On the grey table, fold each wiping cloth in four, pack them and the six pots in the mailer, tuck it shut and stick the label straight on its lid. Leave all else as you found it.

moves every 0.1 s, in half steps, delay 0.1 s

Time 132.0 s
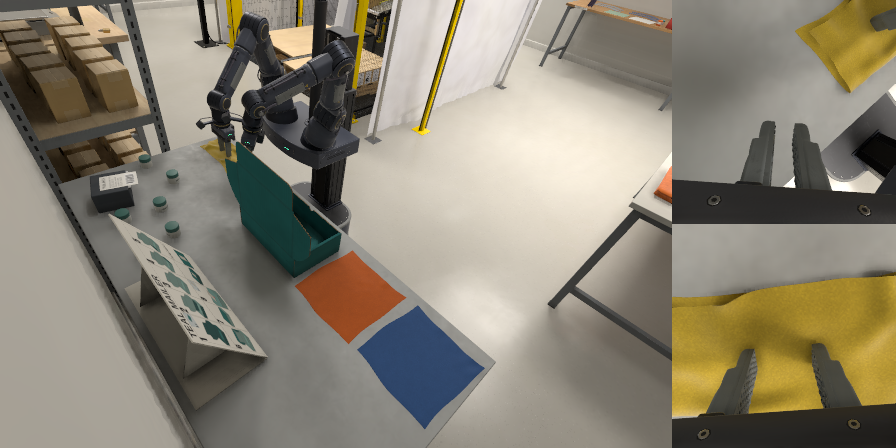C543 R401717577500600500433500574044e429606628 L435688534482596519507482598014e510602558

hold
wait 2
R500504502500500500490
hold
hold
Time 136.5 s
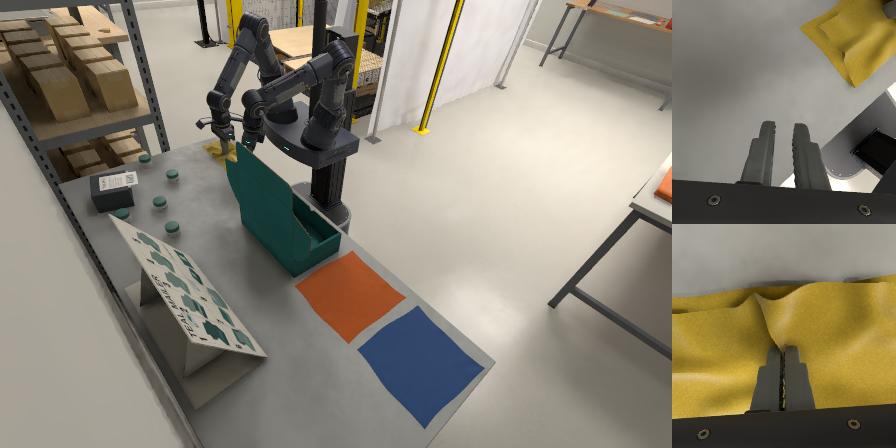C543 R401717577500600500433500574009e429606628 L435687534482597519506482598014e510602558

hold
R499504504
hold
hold
hold
R499504504500500500523
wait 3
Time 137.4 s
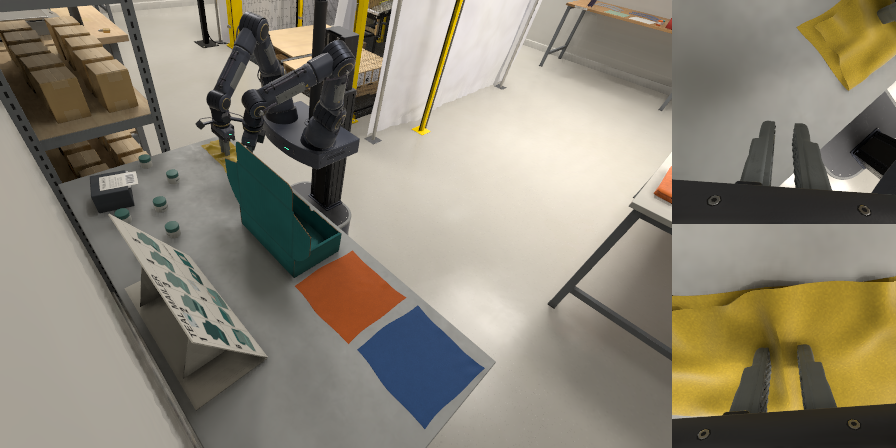C543 R401717577500600500433500574023e429606628 L435687534482597519506482598014e510602558

hold
hold
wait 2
R503488507
R507474509
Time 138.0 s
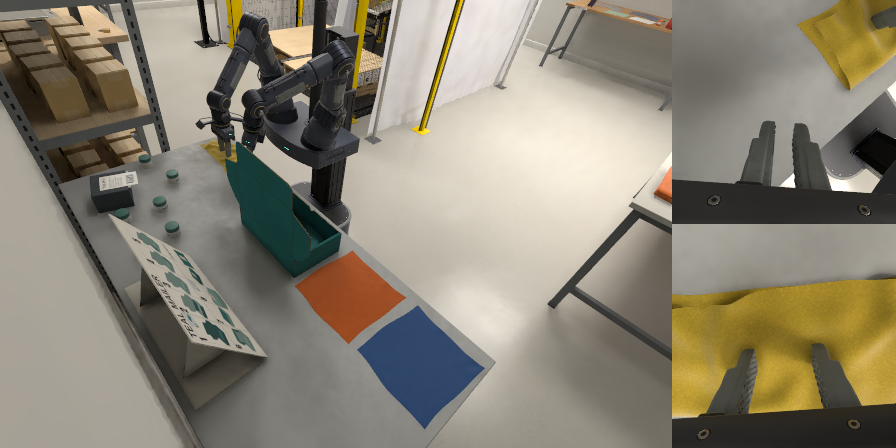C543 R401717577500600500433500574044e429606628 L435688533482597519506481598014e510602558

R512472512
R515478517
R519486519
R523490522
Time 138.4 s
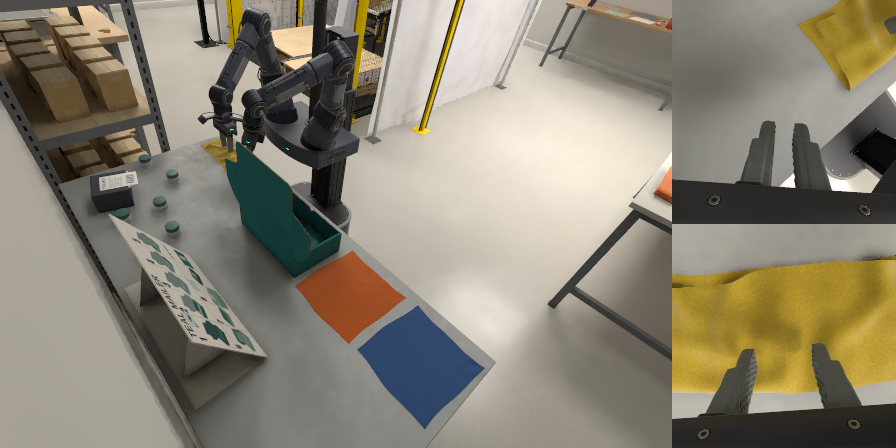C543 R404712580500600500433500574045e431603633 L435687534482597519506481598014e510602558

R530494529
R531496532e523486518
R521498522e519492509
R509498508e508498503
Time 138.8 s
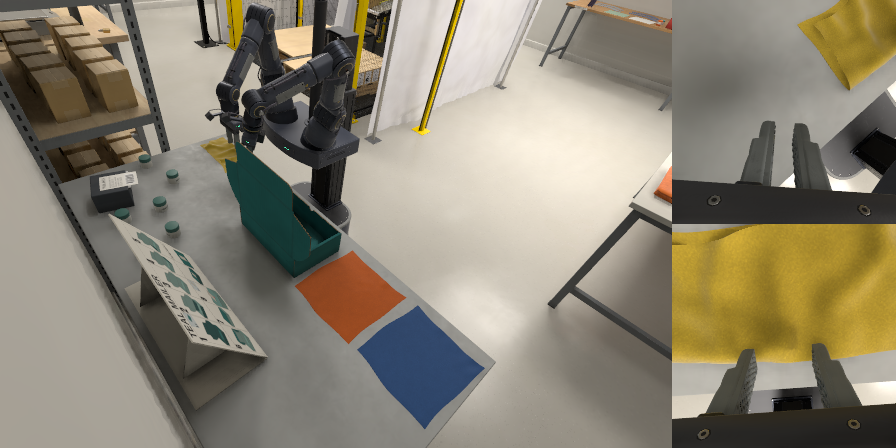C543 R409711585500600500433500574045e434600637 L435687534482597519506481598014e510602558

Re498502500
hold
R500500502
R502508502
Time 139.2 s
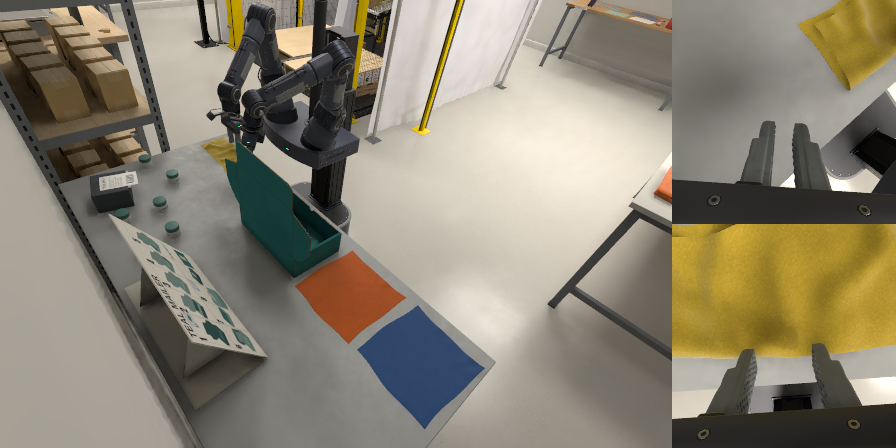C543 R410711585500600500433500574045e435600638 L435687534482597519506481598014e510602558

R501516504
R501520504
R501520504
R502518502
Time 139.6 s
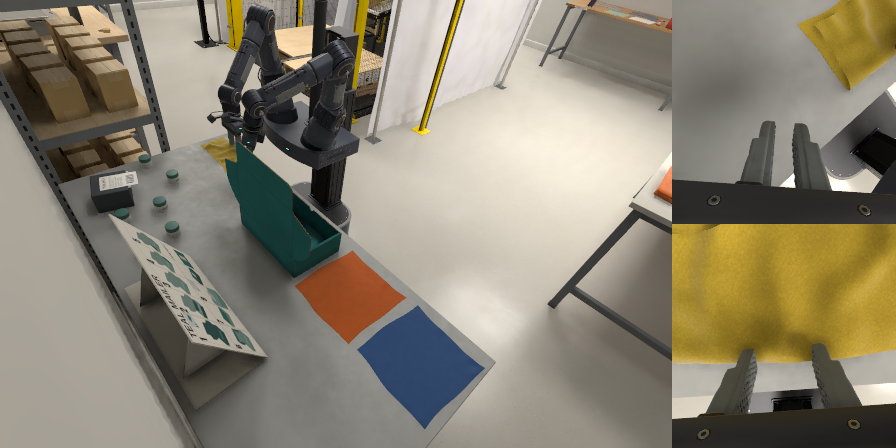C543 R410715586500600500433500574045e435600636 L435687534482597519506482598014e510602558

R501518504
R501512504
hold
hold
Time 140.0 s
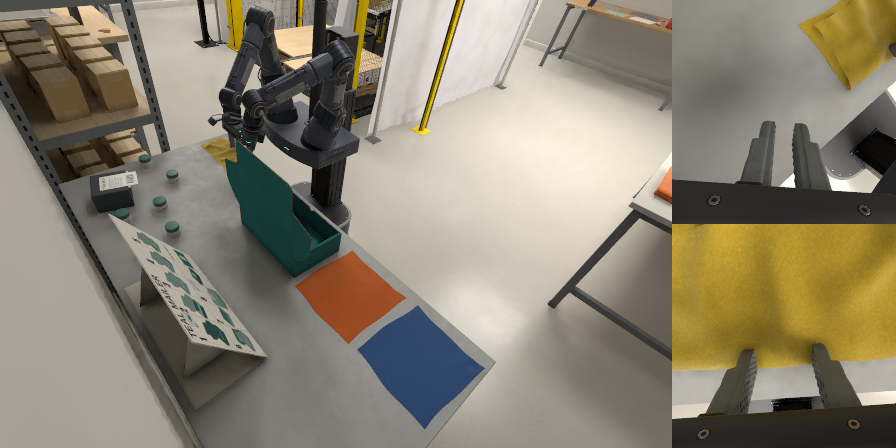C543 R410717586500600499433500574045e434602634 L435687534482597519506482598014e510602558

hold
R501504504500500500490
hold
hold
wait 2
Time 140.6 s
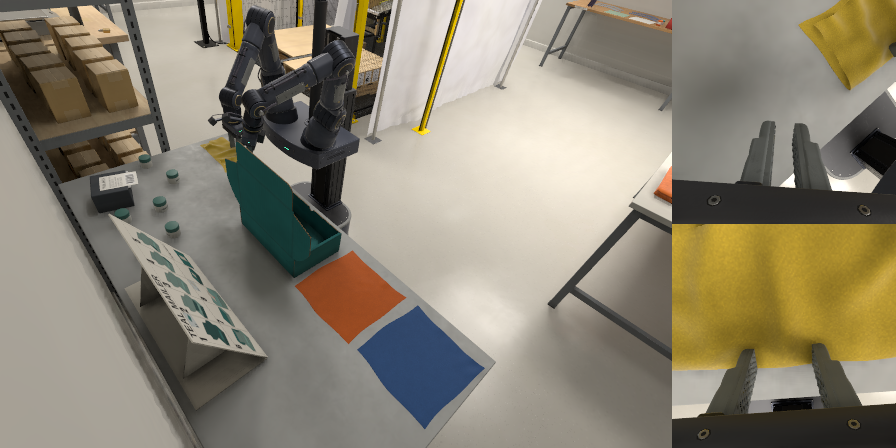C543 R410717586500600499433500574038e435601634 L435688534482597519506482598014e510602558

hold
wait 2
R500504502502500500490
hold
R499504504
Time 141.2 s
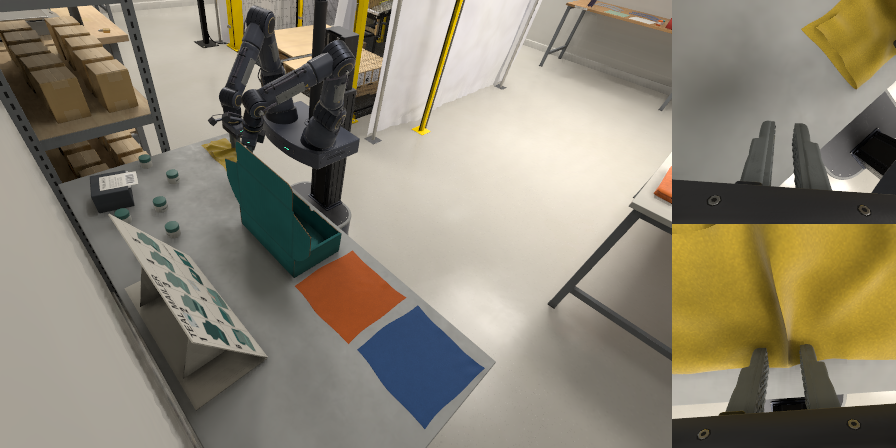C543 R410717586499600500433500574025e435602634 L435687534482597519506482598014e510602558

hold
hold
hold
R499504504500500500500
R499504504500500500490
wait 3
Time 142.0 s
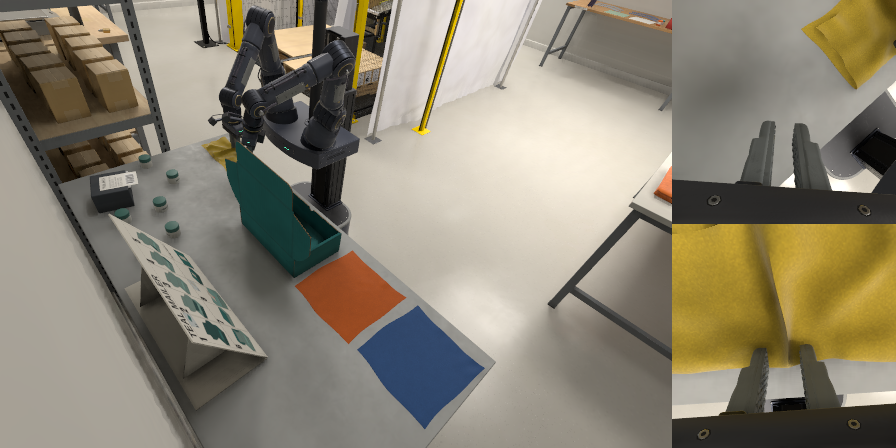C543 R410717586500600500433500574025e435602634 L435687534482597519506481598014e510602558

hold
hold
hold
hold
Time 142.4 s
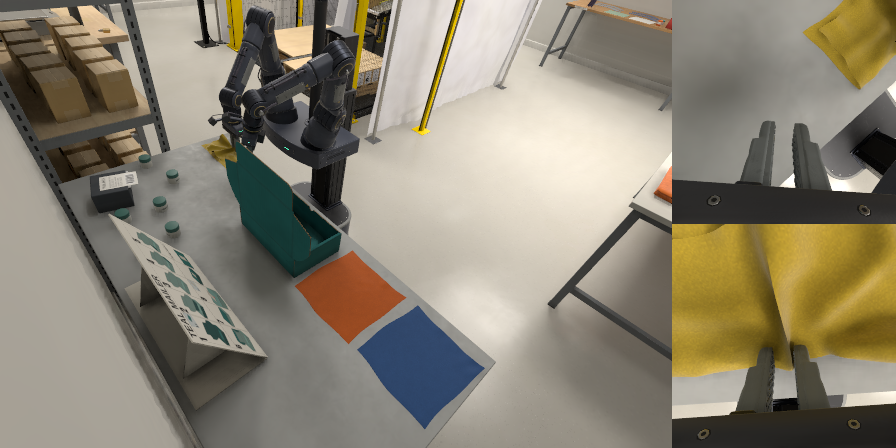C543 R410717586500600500433500574016e435602634 L435687534482597519506482598014e510602558

hold
hold
R499504504500500500492
R499504504500500500492
R499504504500500500492
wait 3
R501504504
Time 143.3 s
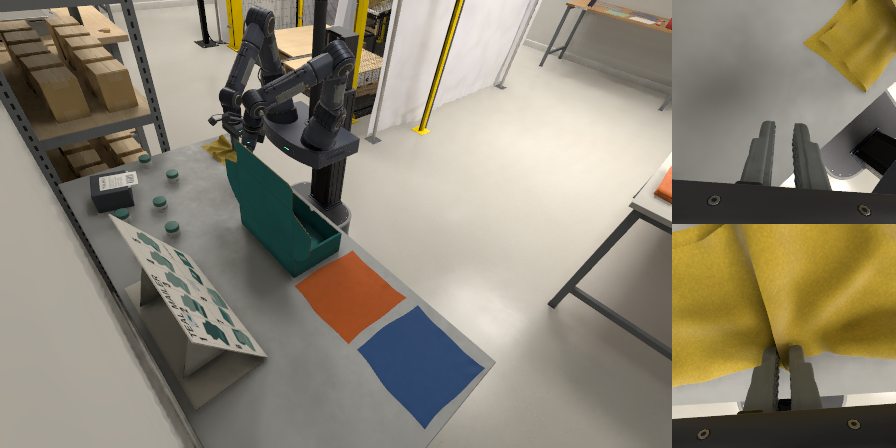C543 R410717586500600499433500574009e435602634 L435687534482597519506482598014e510602558

hold
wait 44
R499496504507500493500
R498488502513500486500
R496482499515500484495
